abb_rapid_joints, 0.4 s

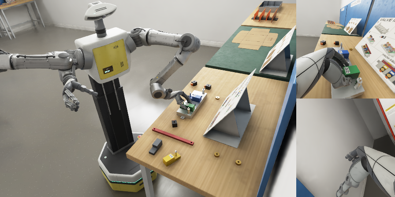R joints -53 114 68 144 -152 70 -11, 529 -325 434, 85 42 -31, 48 -86 17, 104, tips 9 -10 133, 25 112 135, 7 113 135, -11 113 131. L joints 89 39 -131 132 60 -100 -113, 510 282 59, 63 25 -73, 35 -94 -2, 36, tips 14 -25 134, 26 -77 136, 7 -77 135, -11 -44 70. Torso joints 809. Base. Camera 1334 -508 935, -70 43 -57, 58 81 -11
T_ROB_R: MoveAbsJ [-52.9,114.1,68.1,144.2,-151.9,70.3,-11.4], vmax, fine, tool0;
T_ROB_R: g_MoveTo 103.7;
T_ROB_R: Set_thumb [8.8,-10.0,133.1];
T_ROB_R: Set_index [24.9,112.2,134.9];
T_ROB_R: Set_middle [6.5,112.7,135.3];
T_ROB_R: Set_ring [-11.4,113.1,131.3];
T_ROB_L: MoveAbsJ [89.3,38.7,-130.8,131.6,59.8,-100.4,-113.4], vmax, fine, tool0;
T_ROB_L: g_MoveTo 35.9;
T_ROB_L: Set_thumb [14.3,-24.8,133.9];
T_ROB_L: Set_index [25.8,-76.7,135.7];
T_ROB_L: Set_middle [6.8,-77.0,135.2];
T_ROB_L: Set_ring [-11.1,-43.6,70.4];
Set_torso [809.4];
Set_base [0.0,0.0,0.0];

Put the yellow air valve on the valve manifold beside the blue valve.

T_ROB_L: MoveAbsJ [94.0,41.2,-129.9,136.7,61.3,-101.6,-115.0], vmax, fine, tool0;
T_ROB_L: g_MoveTo 46.2;
T_ROB_L: Set_thumb [13.3,-18.8,133.9];
T_ROB_L: Set_index [25.8,-82.7,135.7];
T_ROB_L: Set_middle [6.8,-83.0,135.2];
T_ROB_L: Set_ring [-11.1,-43.6,70.7];
